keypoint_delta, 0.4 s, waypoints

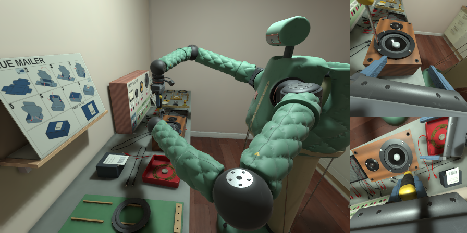R -95 325 954, 0 100 1, -20 1 -98, 29. L -23 459 861, 30 53 80, 94 0 -35, 110. Base. Camera 1443, 0 40 92, 100 -1 0

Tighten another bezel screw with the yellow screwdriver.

R502497521467501481535500515 L500500500504501499496501502 B500500500
